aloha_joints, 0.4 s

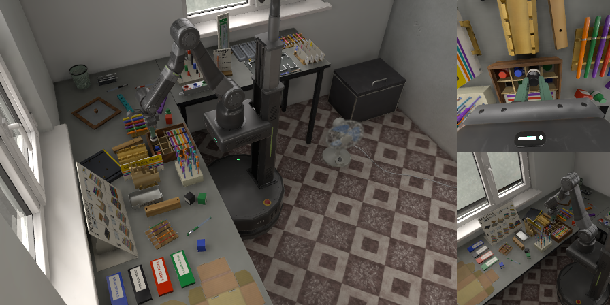R joints -2 34 104 0 42 6, 467 -53 114, 0 0 -100, -7 -100 0, 20. Torso joints 415. Base. Camera 735 1463 1514, -28 -63 -72, -90 43 -2
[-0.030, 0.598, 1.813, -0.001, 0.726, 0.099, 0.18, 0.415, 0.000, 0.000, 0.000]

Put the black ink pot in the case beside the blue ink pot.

[-0.030, 0.683, 1.829, -0.001, 0.626, 0.098, 0.13, 0.415, 0.000, 0.000, 0.000]
